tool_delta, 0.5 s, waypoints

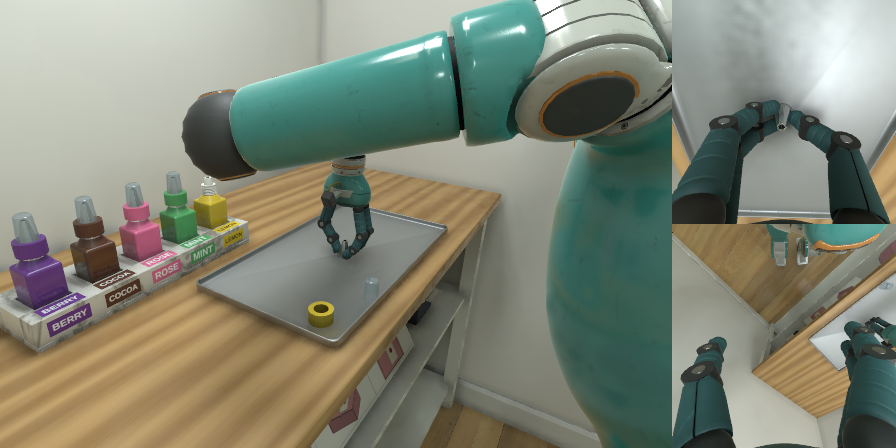R 415 9 703, 0 100 0, -95 0 -31, 126, tips 0 -75 146, 12 74 147, -12 74 147. L 26 347 712, -1 100 0, -87 -1 50, 9, tips 0 14 145, 12 -12 147, -12 -11 146. Base. Camera 1170, 1 39 92, 100 -3 0

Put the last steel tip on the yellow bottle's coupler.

R500500500 L512536455500500500491t500494498i500507497m500503499
